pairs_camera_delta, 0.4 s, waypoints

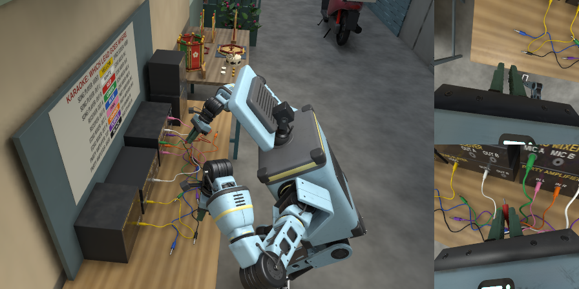R -135 -21 1654, -59 77 25, -43 -56 71, 10. L -55 236 1137, -27 75 60, 9 -60 80, 12. Base. Camera 1934, 4 -80 -60

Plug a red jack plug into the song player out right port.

R: position x=-39 y=+70 z=-31 rotation rx=-1.1 ry=+16.9 rz=+12.6 grip=-10 | L: position x=+0 y=+0 z=+0 rotation rx=+0.1 ry=+0.0 rz=+0.0 | base forward=+0 left=+0 turn_left=+0.0
